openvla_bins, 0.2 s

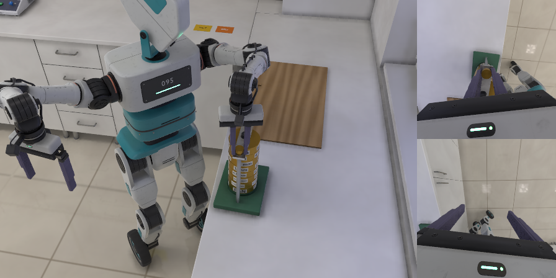R -445 114 1236, 3 73 68, -94 -22 27, 128. L 99 34 1398, 2 73 68, -100 4 -1, 28. Base. Camera 1265, -3 -73 -68

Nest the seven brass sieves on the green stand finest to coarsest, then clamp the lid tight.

128 128 128 128 128 128 255 128 128 128 128 128 128 27 128 128 128
